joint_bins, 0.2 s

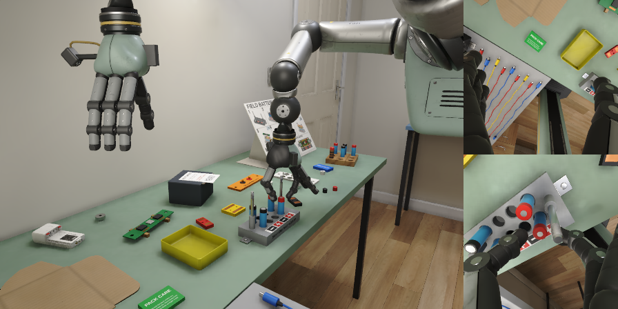R joints 95 9 -113 111 -67 -3 -40, 397 -4 81, 0 0 -100, -64 -77 0, 29, tips 0 -25 145, 23 94 136, 0 22 146, -23 94 136. L joints 142 49 -142 97 -78 30 -123, 522 400 324, 0 0 -100, 35 -94 0, 126, tips 0 76 145, 23 -74 147, 0 -74 147, -23 -74 147. Torso joints 749. Base. Camera 129 783 428, 46 -85 -27, -88 -47 -1

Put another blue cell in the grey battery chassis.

138 132 137 137 121 138 133 57 128 128 128 128 128 128 128 128 128 128 128 128 128 128 128 128 128 128 128 255 128 128 128 128 128 128 128 128 128 128 128 128 128 128 128 128
